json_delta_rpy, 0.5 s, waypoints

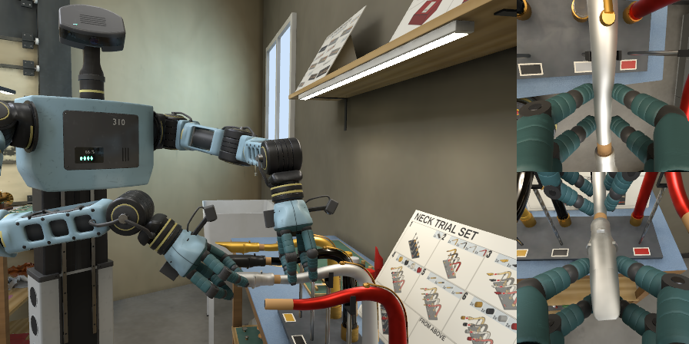R 601 7 177, 53 60 -60, 76 -65 1, 18, tips 17 -17 129, 19 18 130, -19 5 125, -19 -5 125. L 675 100 193, 27 -5 -96, 72 -65 24, 12, tips 19 14 130, 19 -14 131, -19 -12 130, -19 14 130. Base. Camera 1090 -454 427, -68 73 -7, 73 69 1

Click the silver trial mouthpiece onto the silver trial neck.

{"right": {"position": {"x": -15.2, "y": -16.3, "z": 1.6}, "rotation": {"roll": -0.1, "pitch": 0.0, "yaw": -0.6}, "grip": 0.30, "thumb": {"thumb_x": 0.6, "thumb_y": -9.6, "thumb_z": 1.9}, "index": {"index_x": 0.0, "index_y": 8.6, "index_z": 1.1}, "middle": {"middle_x": 0.0, "middle_y": 14.8, "middle_z": 3.7}, "ring": {"ring_x": 0.0, "ring_y": -14.5, "ring_z": 3.7}}, "left": {"position": {"x": -2.8, "y": 1.9, "z": 18.2}, "rotation": {"roll": -0.4, "pitch": 0.2, "yaw": -0.3}, "grip": 0.27, "thumb": {"thumb_x": 0.0, "thumb_y": 9.8, "thumb_z": 0.5}, "index": {"index_x": 0.0, "index_y": -10.8, "index_z": 0.0}, "middle": {"middle_x": 0.0, "middle_y": -11.3, "middle_z": 0.3}, "ring": {"ring_x": 0.0, "ring_y": 9.3, "ring_z": 0.5}}, "base": {"forward": -0.1, "left": -0.1, "turn_left": 0.0}}
